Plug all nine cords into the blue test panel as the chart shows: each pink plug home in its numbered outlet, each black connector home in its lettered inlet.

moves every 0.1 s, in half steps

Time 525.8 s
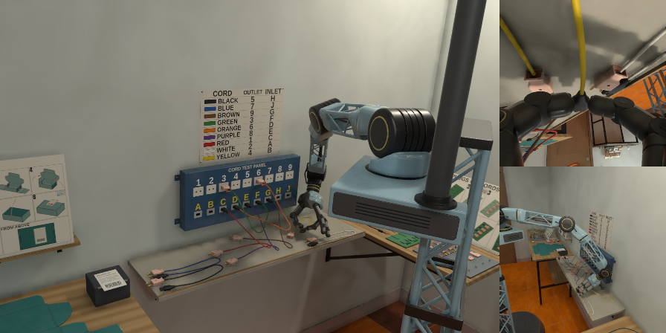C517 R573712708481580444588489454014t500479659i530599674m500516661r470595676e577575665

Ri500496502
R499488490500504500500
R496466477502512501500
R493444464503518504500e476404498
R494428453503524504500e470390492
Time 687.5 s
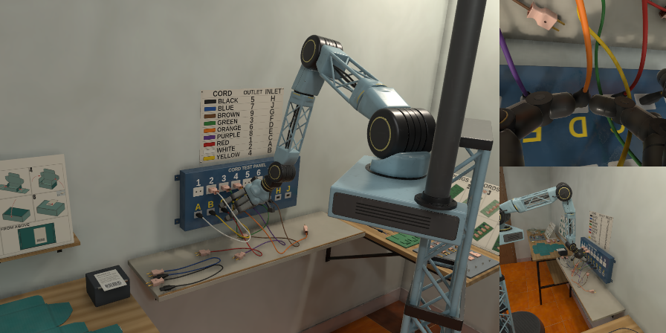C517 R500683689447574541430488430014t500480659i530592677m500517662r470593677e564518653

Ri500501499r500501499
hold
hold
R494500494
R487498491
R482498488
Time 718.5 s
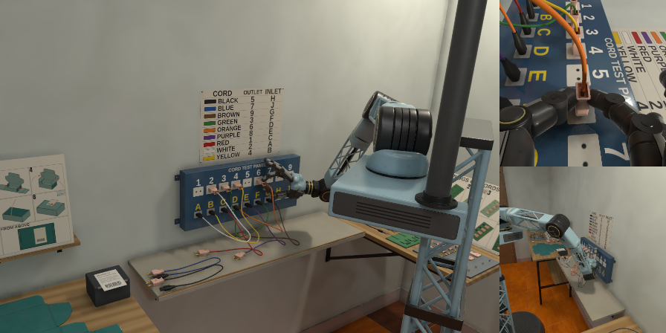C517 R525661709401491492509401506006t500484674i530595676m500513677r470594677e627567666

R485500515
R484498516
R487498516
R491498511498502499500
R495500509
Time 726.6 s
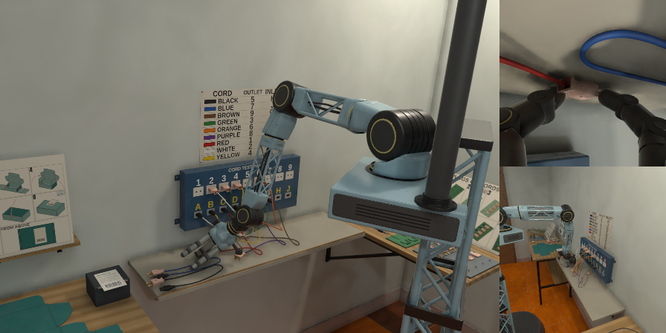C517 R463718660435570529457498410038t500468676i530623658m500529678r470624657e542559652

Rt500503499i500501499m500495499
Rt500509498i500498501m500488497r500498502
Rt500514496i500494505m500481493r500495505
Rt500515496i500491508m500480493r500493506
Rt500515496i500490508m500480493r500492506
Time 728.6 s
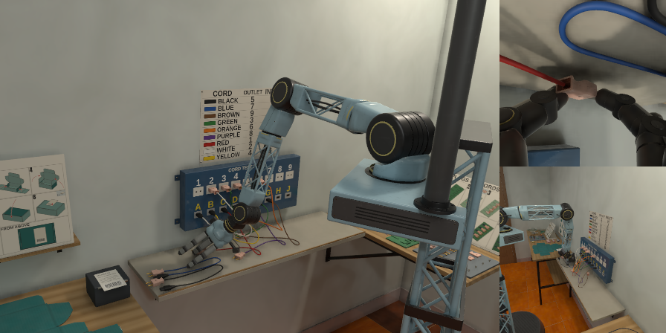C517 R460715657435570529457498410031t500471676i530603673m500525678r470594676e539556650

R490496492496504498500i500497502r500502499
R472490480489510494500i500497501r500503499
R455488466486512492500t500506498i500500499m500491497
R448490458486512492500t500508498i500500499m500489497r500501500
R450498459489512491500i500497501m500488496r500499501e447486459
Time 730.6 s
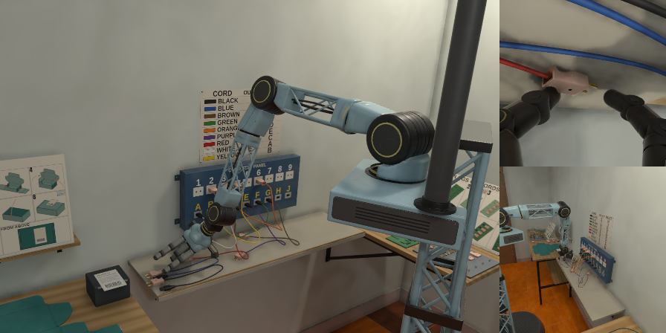C517 R444717644444578527446490416051t500461675i530623659m500535678r470623659e521554637

R502494501t500496501i500503497r500502498
R502478501t500497501
R504468502499494497500t500503500i500502498m500497500r500502498
R507470504499484493500t500505500m500495500
R511482504499476490500t500506500e522474514
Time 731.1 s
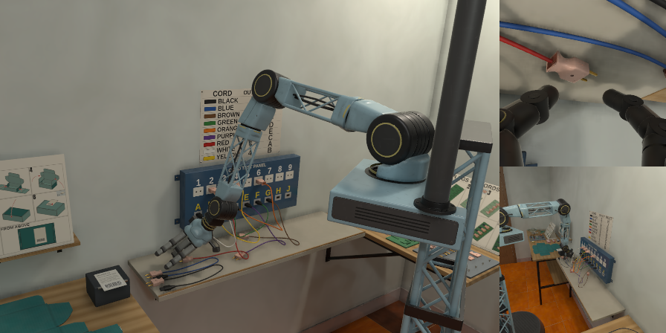C517 R445712644444579524450491414050t500460676i530622660m500533678r470622659e523548637

R512492507498474487500t500506500m500496500e526482519
R514496508498472487500t500506500e522484514
R513498505498470487500t500502500m500498500e522486514
R514500503498474487500t500506498i500501499m500491498r500501499e523494517
R512498507499478490500t500501500i500503497m500499500r500503497
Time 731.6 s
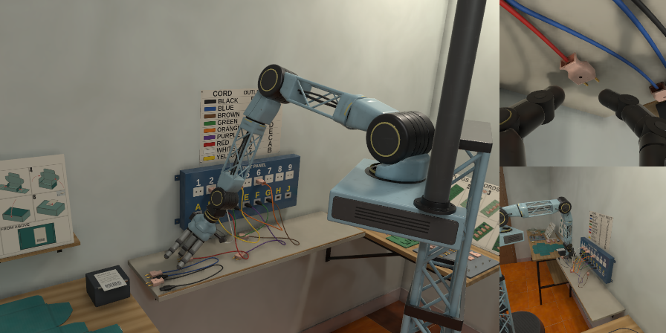C517 R448711645449585510473495404038t500467676i530621660m500528678r470622660e528545641

R509498505499484493500t500502500i500504496
Rm500504501r500504496
Rt500501500r500504496
Ri500503497
Rr500503497
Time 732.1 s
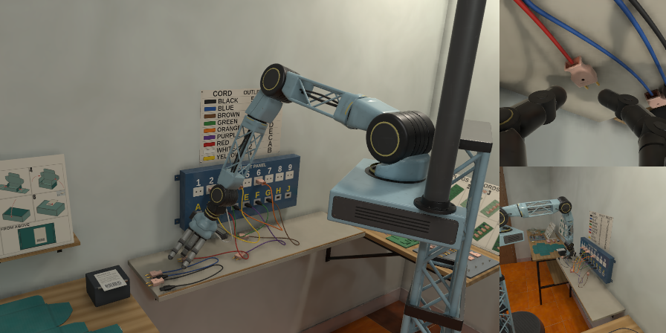C517 R449711646451587506479495402037t500469676i530621660m500529678r470622660e530544642

hold
Ri500503497
R506506501500498504500t500498500m500503500
R519514503502496513500t500497500i500503497r500503497
R525522505502494517500i500503497m500502500
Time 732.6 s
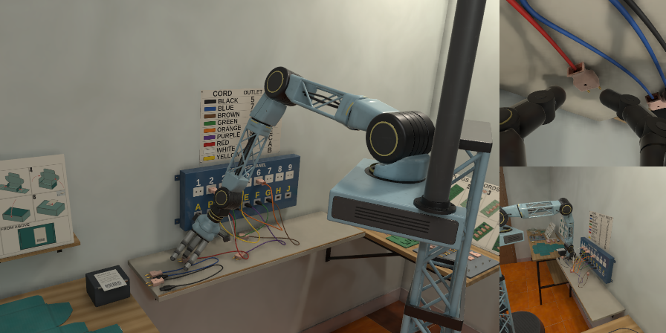C517 R452713646446584506481495402040t500467676i530619662m500531678r470620661e534547645

R520524502503496515500i500503497
R511524501501498510500i500507494r500503497
R504524500
R502520501i500507494r500503497
Rr500503497
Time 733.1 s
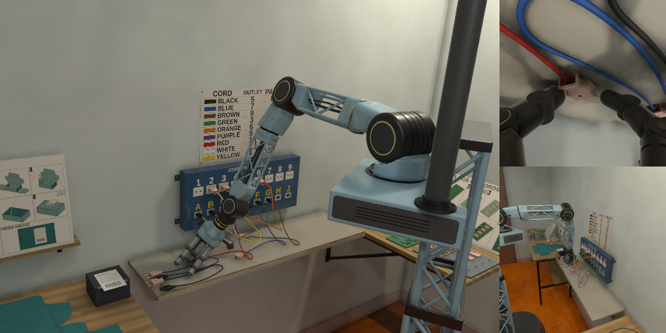C517 R453718647441581507483496402041t500467675i530624657m500531678r470618663e541556651

Rt500503500m500497500r500506494
Rt500504501m500495500
hold
Rt500504500m500495500
Rt500505500m500495500
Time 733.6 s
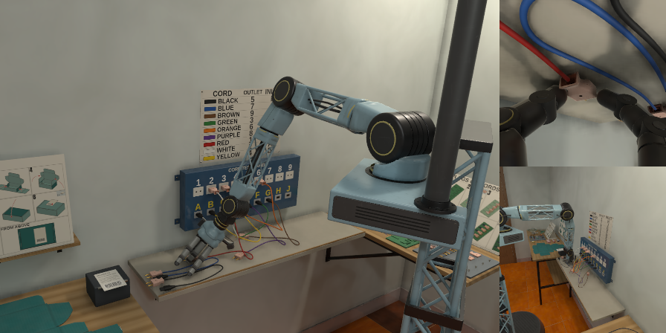C517 R454718647441581507482496402034t500469676i530625657m500527678r470619662e541556651

R500506496497498501500t500504499m500494498
Rt500514496i500497503m500481493r500503498
Rt500522492i500493506m500469486r500499501
R500506496t500524491i500491508m500468485r500495504
Ri500492507m500469486r500492506
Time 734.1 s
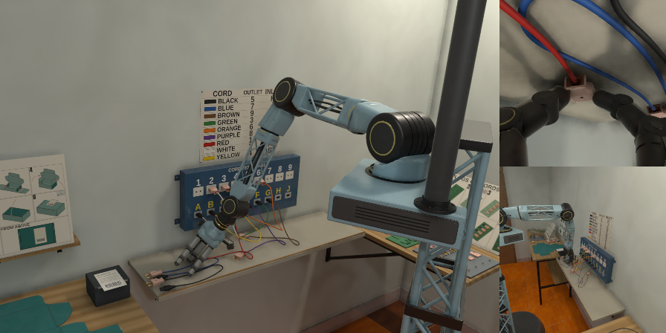C517 R453718647441580507483496401025t500473675i530618663m500522676r470617664e542557651

Ri500492506r500492506
Ri500492506r500494505
Ri500494504r500493504
Ri500494504r500496503
Ri500496502r500498501
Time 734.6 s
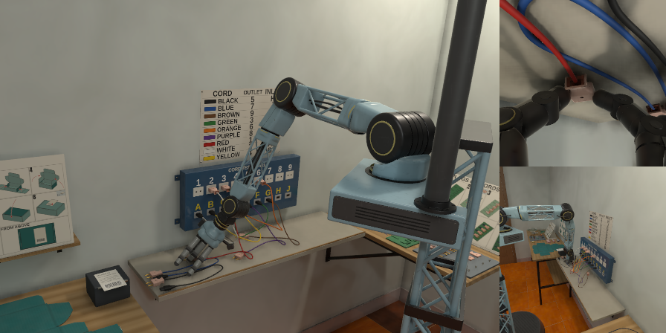C517 R453718647441580506483495402025t500473675i530611668m500522676r470605672e542557652

Ri500495503
Ri500494504
Ri500492505
R499496493
R495480484i500495503
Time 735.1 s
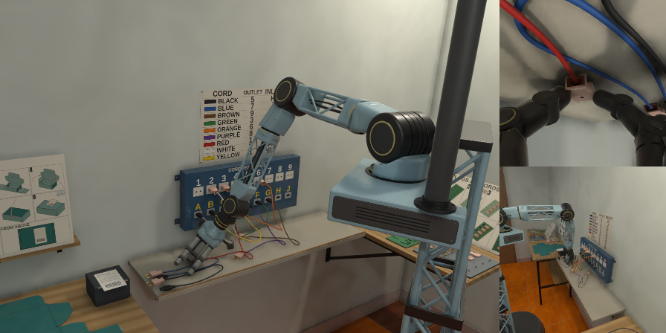C517 R454717646441581505483494402025t500474675i530605672m500522677r470603674e542556652

R492466482i500496502
R492462482t500516495i500497502m500476491r500504497
R495474484t500510498i500495502m500484495r500503498e491472491
R497488494t500509498m500486496r500504497e497488496
Ri500498501e500500500
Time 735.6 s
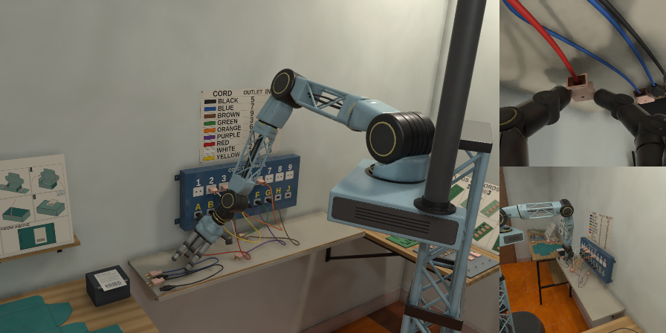C517 R452711642441580506483495402026t500474675i530599675m500523678r470602674e539549649

Ri500497501r500506496
hold
R499488490500506500500
R496468475497518501500i500498501m500484494
R493450459497528501500t500511497m500482494
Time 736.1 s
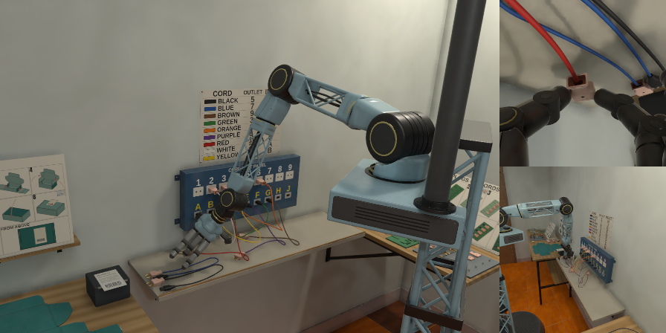C517 R451708640441580509478494403026t500474675i530596676m500523678r470602674e537545647

R490442451497534501500t500513496m500479492e444434444
R490436451496536503500t500515495m500476490e447430439
R495432456497536501500t500518494m500472489e452428437
R501426464499536502500t500520493m500469487e459422434
R509420475499538502500t500521491m500466484e471416436
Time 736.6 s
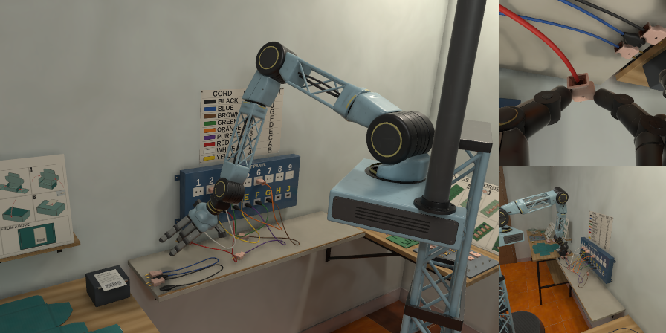C517 R450690629445579525448490415025t500475675i530595677m500523678r470603674e525526632

R518416492500536500500e488414443
R527412508500534500500t500521492e503410449
R532412517500532500500e513410452
R532412520499532497500e518410451
R535414524499532497500
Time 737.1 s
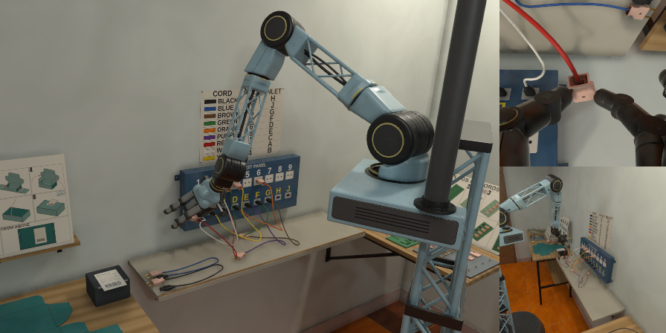C517 R458664632456579542422489438024t500476675i530595677m500523678r470603674e526503619

R535416528501530498500
R535426540501530498500
R536444559501528498500e525448471
R532466575501524498500t500517494m500476489e523472495
R526490585499520497500t500514495m500484494e514494508
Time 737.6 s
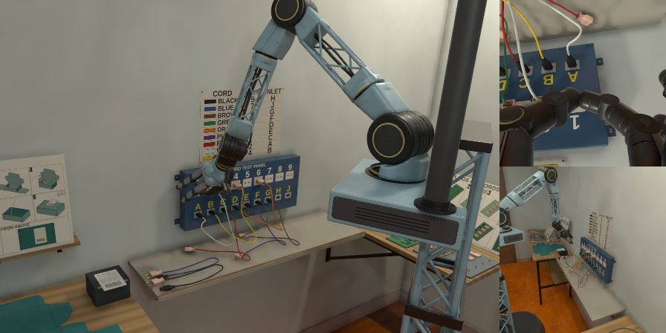C517 R468650647468579552410490459000t500486672i530595677m500504671r470603674e533487611

R510506577501512498500t500492504i500530480m500513508r500522483e503510515
R499510543501506498500t500496504m500510507
Rt500499503m500506506
Rm500500502
Rt500504500m500496500
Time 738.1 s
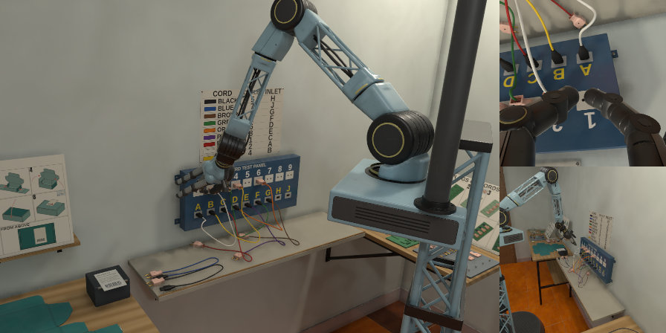C517 R468651655471580553408491463004t500484676i530624657m500511678r470619662e533489613

Rt500505500m500495500
Rt500505500
Rt500504500
Rt500502500m500497499
Rt500510496i500496504m500483492r500503498
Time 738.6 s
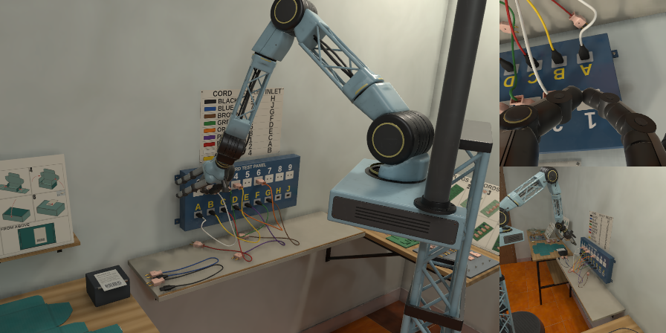C517 R468651655471580553408491463000t500488676i530625657m500508679r470620662e533489613

R500500496t500507497i500493506m500487495r500500501
R503506474502494501500t500504498i500495504m500492497r500500499
R506514448504488502500t500499499i500500499m500501499r500501499
R509524425507484504500t500496500i500505495m500506500r500505496
R511532410509482505500t500496500i500506495m500507500e481532514
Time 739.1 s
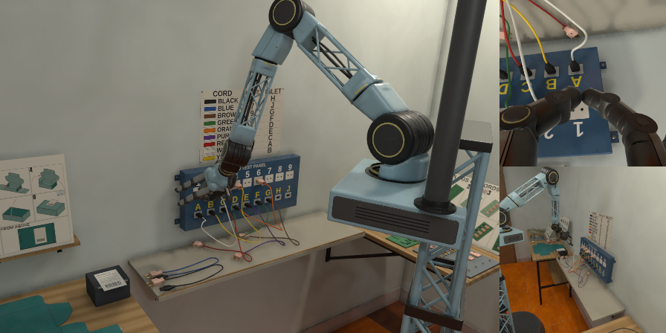C517 R470655642464577553412491454000t500486676i530622659m500510678r470621661e532490613

R514546409509480505500t500497500i500504498r500505496e472550521
R514564421509478505500r500503497e460572526
R512582445509480505500m500501500e456594535
R510594469508484507500t500501500m500499500e457610540
R510602490508486507500m500499500r500503497e464620544
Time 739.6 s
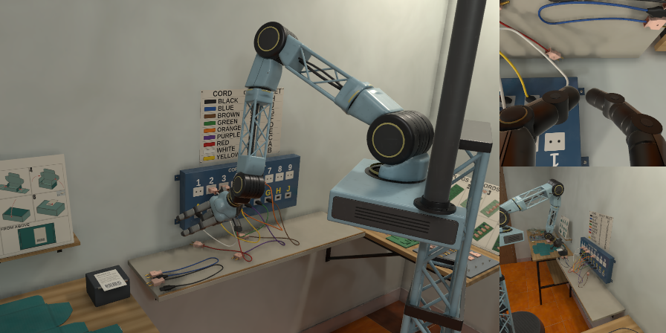C517 R473675627452571551421491439006t500484676i530624658m500513678r470622660e522511621

R511606501508488507500e471626544
R510608508506488506500i500501499r500504496e479626539
R509606509506488506500e484622532
R509602516506490506500e490618526
R507594529506490506500r500503497e496606520
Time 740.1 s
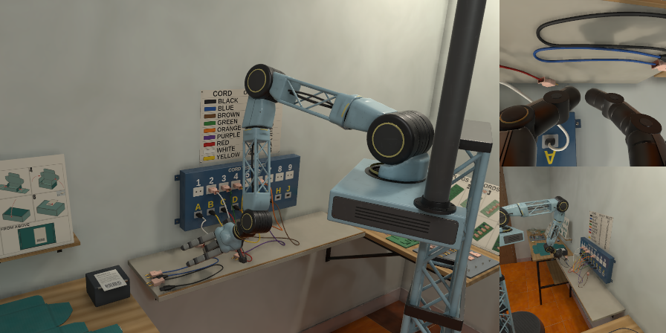C517 R475703629444566550428491431004t500485676i530623658m500513678r470622660e516544630

R500572550504492505500i500502498e510574524
R494544570r500503497e520540525
R489522578e525512525
R487512577e526504523
R485508572500500500500r500503497
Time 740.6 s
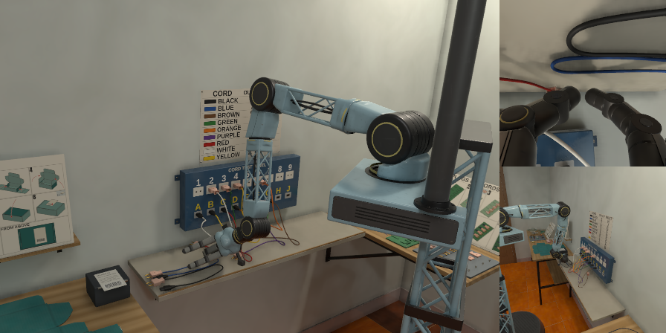C517 R472713647441564550430491429004t500485676i530623659m500513678r470621660e521554636

R483504568
R481502563
R481502558r500503497
R482500554e516500513
R479500550t500498500m500501500r500503497
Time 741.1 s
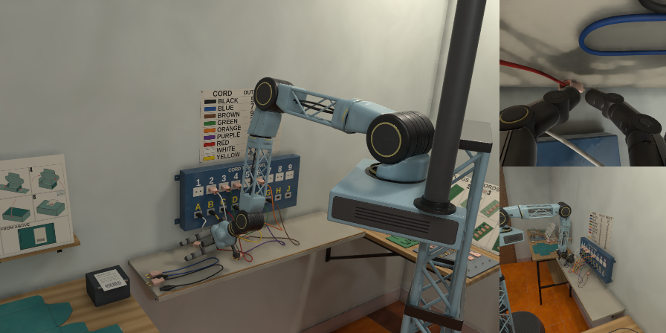C517 R467713663441564550430491429004t500485676i530623659m500513678r470619662e524554639

R480500548t500495500m500505500r500503497
R480500548t500491500m500508500r500503497
R480500544t500489500m500511500r500507494
R483500539t500488500m500512500r500508493
R491500525t500491500r500509492
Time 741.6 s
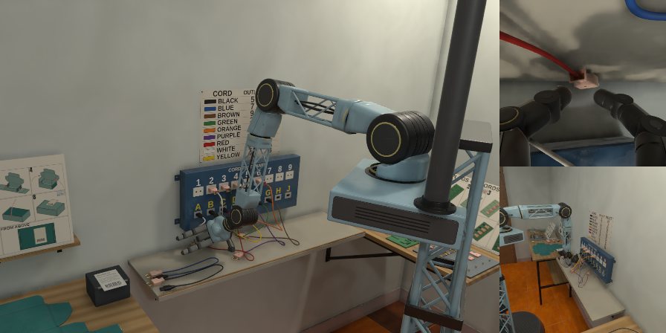C517 R462714675441564550430491429028t500473676i530623659m500525678r470623659e526555641

Rt500494500m500506500r500506494
Rr500505495
Rr500503496
Rr500504495
R498500499500498500500r500504495
R498510499501494498500r500505494
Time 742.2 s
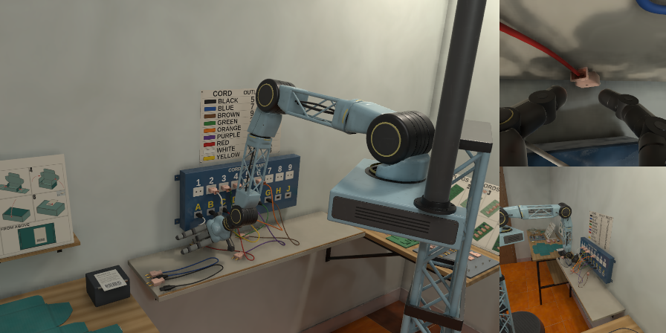C517 R462714675441564549431492428037t500469676i530623659m500529678r470624657e526556641

R499520502502488496500r500506493e510520510
R499526502r500506493
R502524501r500504495
R501518498r500502498
hold
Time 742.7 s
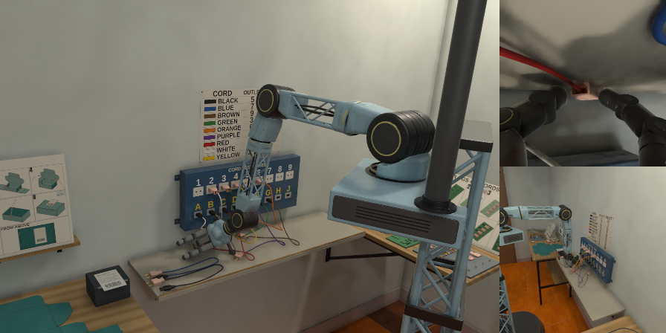C517 R462718675440564548434494425036t500470675i530623659m500529678r470624657e527560642

Rr500502498
Rt500499501r500502498
Rt500498501
R498506499496498498500
R497504501497498496500t500500501i500502498m500498500r500501499
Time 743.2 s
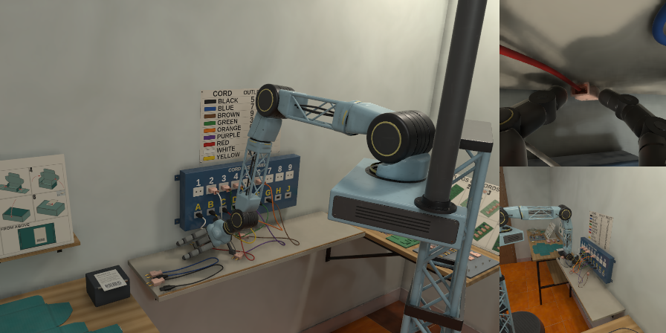C517 R462718675440564548434495425036t500470676i530623659m500529678r470624658e526560641

Rt500504501m500495500
R497504501t500504500
Rt500505500m500495500
Rt500506500m500495500
Rm500499500
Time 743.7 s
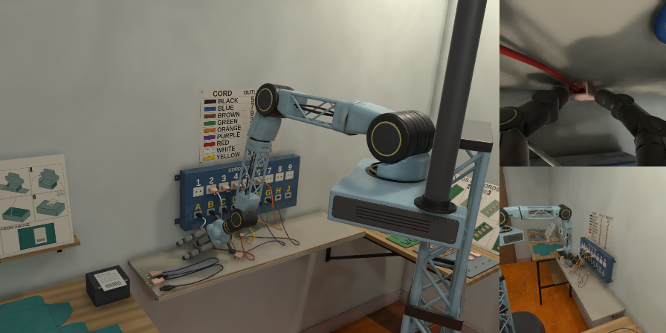C517 R462718675440565548435495424028t500472676i530622659m500524679r470622659e526559641

Rt500505499i500502498m500493498
Rt500514495i500499501m500479492r500499501
Rt500522491i500496504m500467485r500495504
Rt500524490i500492506m500465483r500492507
Ri500491507m500470486r500491507
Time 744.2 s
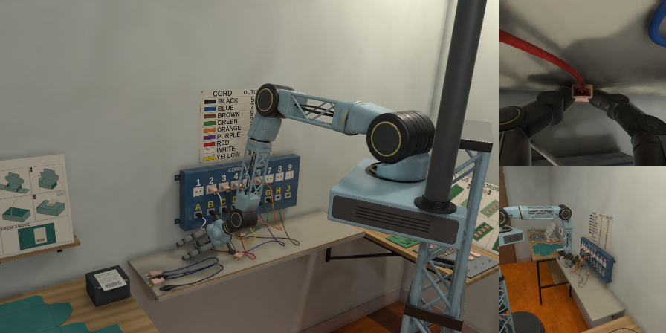C517 R461719675440565547435494424014t500479674i530620661m500517676r470617664e526560641

Ri500492506r500492506
Ri500492506r500492505
Ri500492506r500494504
Rr500494504
Ri500492506r500493504
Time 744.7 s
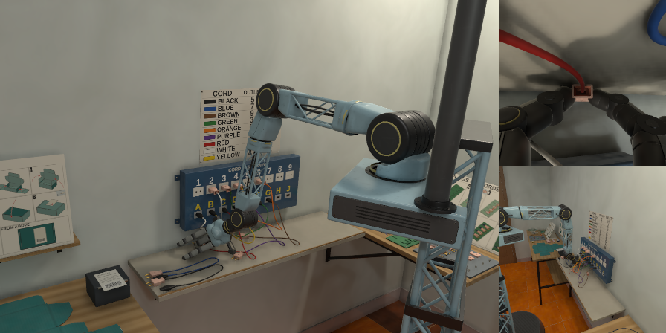C517 R461719675440565546435493424014t500479674i530617663m500517676r470607671e527560642

Rr500495503
hold
R501502503r500497501
R505494496
R509486489
R513484477i500492505r500496502
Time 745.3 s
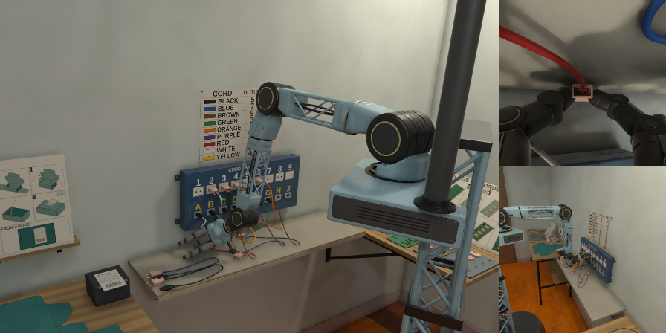C517 R462717674440565546435494425014t500479674i530612668m500517676r470600674e526558641

R517486466501500498500t500517493i500494504m500473487r500495502
R519490462t500512496i500494504m500481492r500495502
R517492461i500494504r500496501e496490495
R516494463t500514495i500497502m500478491
R515494469t500514495i500500499m500479491
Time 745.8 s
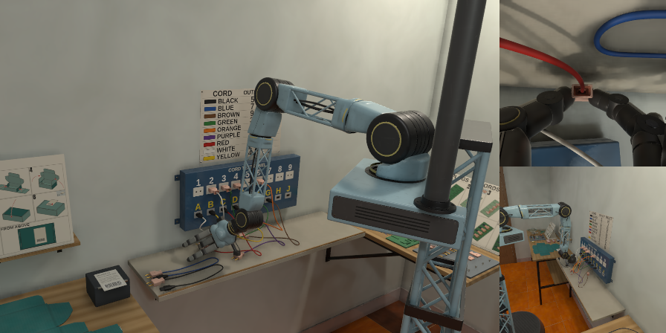C517 R467714664441565547435494424015t500479674i530603673m500517676r470593676e525554639

R508496482t500508498i500501499m500487496r500499501
R502500492i500500499
Ri500496502r500501500
hold
Rt500509497i500495503m500486495
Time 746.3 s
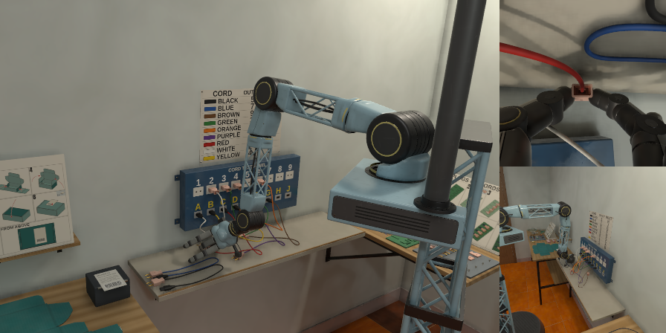C517 R468714662441565547435495424015t500478675i530601674m500517677r470594677e524554639

hold
hold
hold
hold
hold
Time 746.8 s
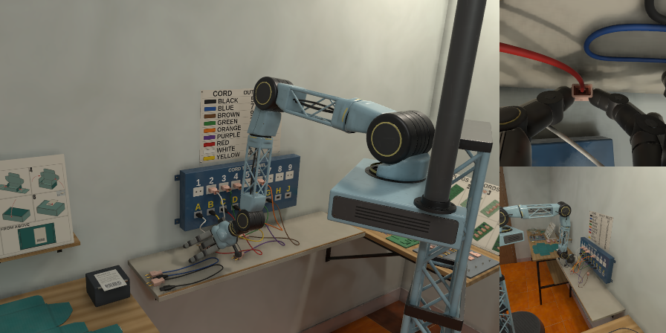C517 R468714662441565547435494424015t500478675i530597676m500517677r470594677e524554639

hold
hold
hold
R507496474502498501500
R516492447502496501500
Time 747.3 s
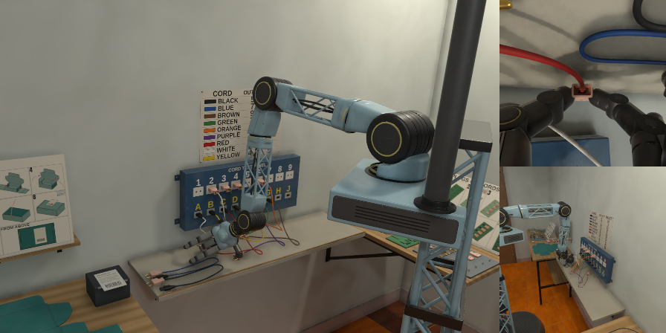C517 R469714658440565546436495424015t500478675i530597676m500517677r470594677e523553638

R522490428504492502500t500510497i500501499m500484494e488500489
R524490420504492502500e490502492
R523486417503492504500t500513496i500500499m500481492
R519478417504492505500t500515494i500498500m500478490
R511466422t500517493i500497501m500474488
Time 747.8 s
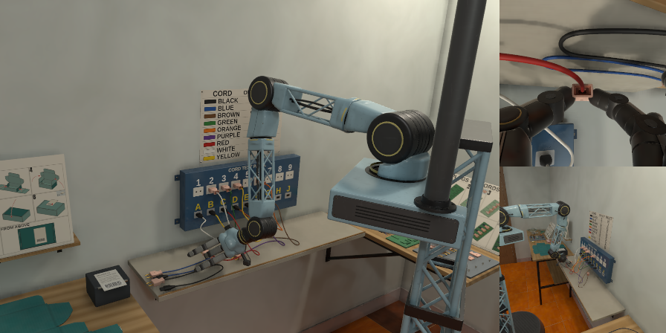C517 R474709636435562544441495419015t500479675i530596675m500517677r470594677e519553635

R500446434t500519492m500471486e481464473
R489430453502504501500t500520491m500468484e489442478
R483420468502506501500e493430476
R477416476500508500500e492420468
R477416480500508500500e497416469
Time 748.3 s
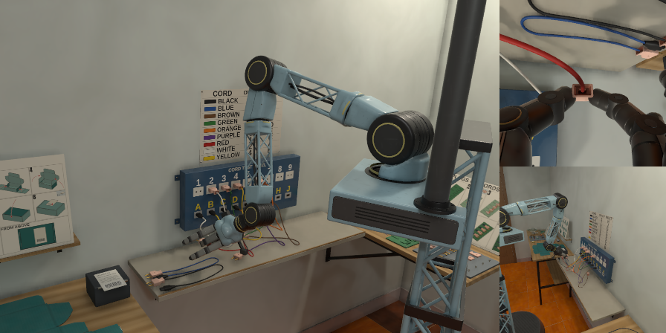C517 R471689626437562547438496422014t500480675i530595676m500517677r470594677e516537628

R480414491500510500500e507414472
R485412506500512500500t500518493i500499500m500471486e516412475
R490414522500512500500t500519492m500470485e522412476
R493418533500514500500t500514495i500498501m500477490r500499500e529414480
R498422540500514500500t500511496m500481492e534418480
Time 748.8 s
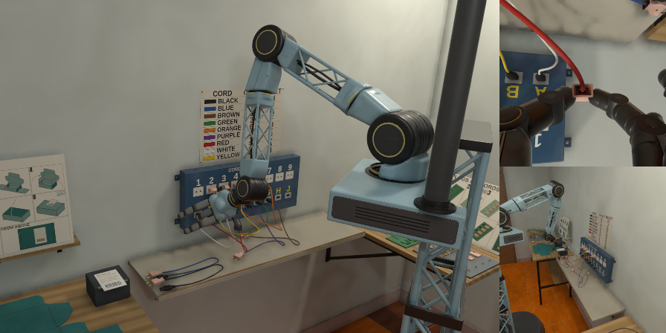C517 R468666630443562554429496430014t500479675i530594676m500517677r470593677e521513621

R501424548500514500500t500508498m500486495e537422479
R505428553500514500500t500508497i500501500e539430483
R509438558500514500500r500501500e539440487
R516462566501514498500e534464501
R519488572501512498500
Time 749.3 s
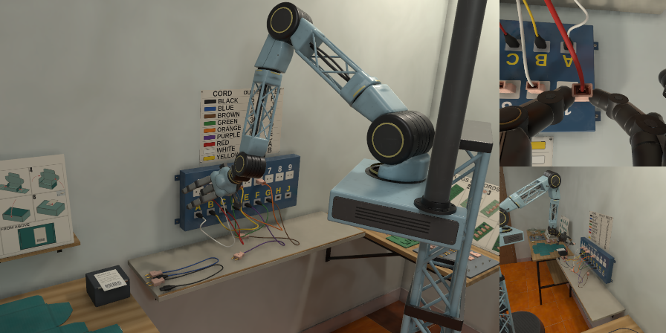C517 R471651646450562561421496439015t500479675i530594677m500517678r470594677e531496618

R503510565
R486524554
R476528539t500510496m500484493
R478526531t500512496m500481492r500501500
R489514519t500515495m500477490
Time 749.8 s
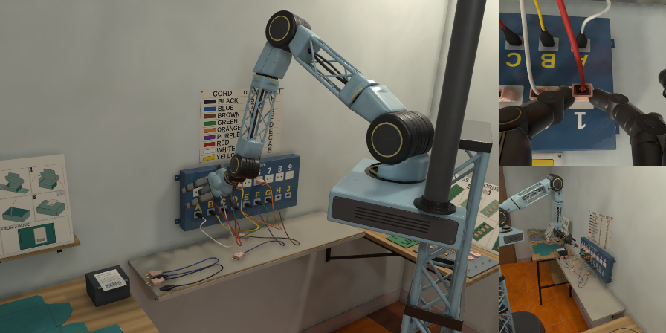C517 R467657659451562562420496440015t500479675i530594677m500517677r470595677e531502623

R497504505t500517494m500474488
Rt500515494m500476489r500499500
Rt500509496i500498501m500484493r500498500
Rt500508497i500499500m500485494
hold
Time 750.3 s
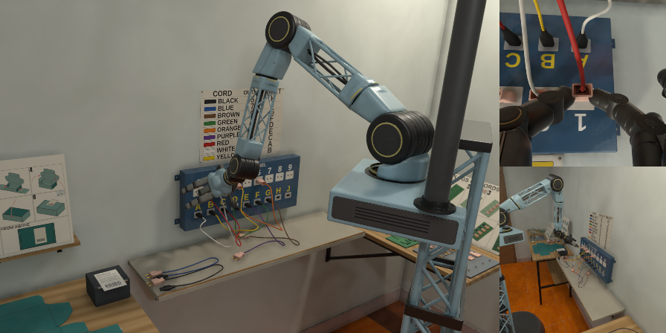C517 R467657659451562562420496440015t500479675i530593677m500517677r470593677e531502623

R497498505498502499500m500486494r500501500e506500506
R492498510496502500500e508498507
R489498512494502499500e507496504
R490500510494500499500e506496501
R492498510
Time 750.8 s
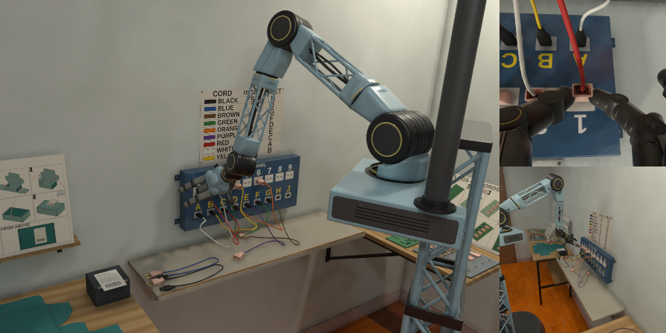C517 R465657661452565560419495441015t500479675i530593677m500517677r470594677e532502624

R495498509
R496500507
R494500506
R493500508
R495500509
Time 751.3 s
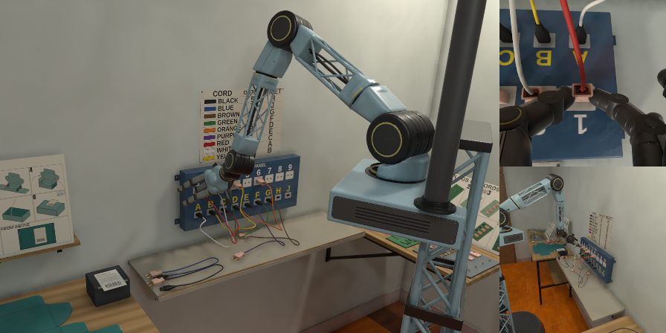C517 R463657663452565559419495441015t500479675i530593677m500517677r470594677e532502624

Rt500510497i500501500m500484494
Rt500512496m500480492
Rt500514495m500477490
Rt500516493m500474488
Rt500520492m500470485
R493500508t500521491m500468484
R490500515
R489500517
